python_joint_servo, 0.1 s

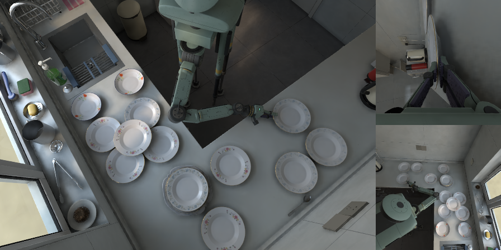R joints -1 83 -108 123 -2 -19 -9, 323 567 828, -30 92 -26, 8 -24 -97, 4. Torso joints 605. Base. Camera 942 307 2053, -28 -16 -95, -37 93 -5
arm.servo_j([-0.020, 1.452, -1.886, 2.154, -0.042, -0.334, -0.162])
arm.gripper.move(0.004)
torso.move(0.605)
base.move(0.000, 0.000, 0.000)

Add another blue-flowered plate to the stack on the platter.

arm.servo_j([-0.014, 1.470, -1.877, 2.165, -0.029, -0.338, -0.156])
arm.gripper.move(0.000)
